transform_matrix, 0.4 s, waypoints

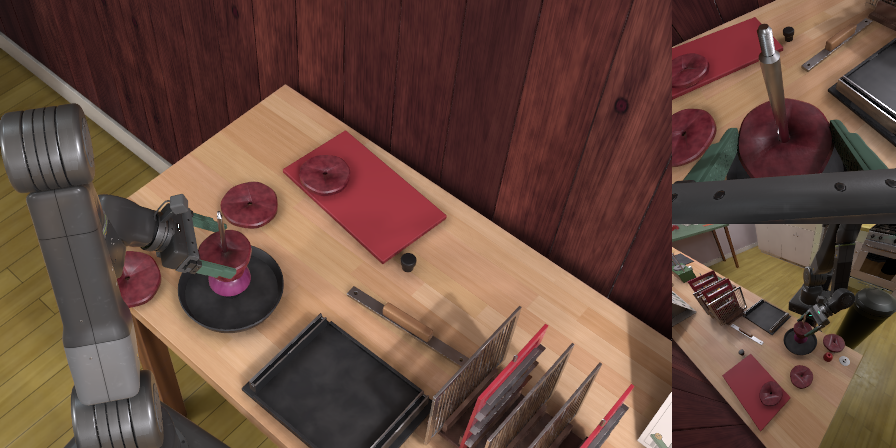R 421 99 140, 58 -53 -63, -67 -74 0, 91. Base. Camera -244 -587 1420, 51 34 -79, 56 -83 0
matrix: 0.461 -0.674 0.577 0.421 -0.422 -0.738 -0.526 0.099 0.781 -0.001 -0.625 0.140; gripper: 0.091
base: 0.000 0.000 0.000

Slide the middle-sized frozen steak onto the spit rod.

matrix: 0.475 -0.674 0.565 0.421 -0.436 -0.738 -0.515 0.098 0.764 -0.002 -0.645 0.139; gripper: 0.107
